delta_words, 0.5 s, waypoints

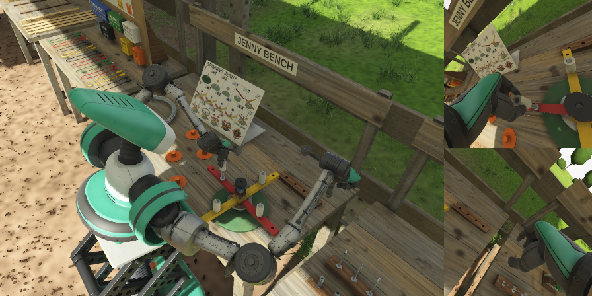R 367 799 683, 1 100 0, 73 0 69, 27, tips 15 18 125, 15 75 125, 6 44 74, -10 40 66, -22 39 60. L 8 904 917, -2 100 3, -39 3 -92, 11, tips 15 -27 124, 16 -61 125, 6 -45 63, -10 -43 56, -22 -42 50. Base. Camera 1081, 0 67 74, 100 0 0

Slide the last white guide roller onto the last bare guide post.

R right 0 open 1t500500500i500500500m500500499r500500500l500500499 L right 1 down 44 tipaway 0 close 11t501486496i502513496m500501501r500501500l501501500 B500500500
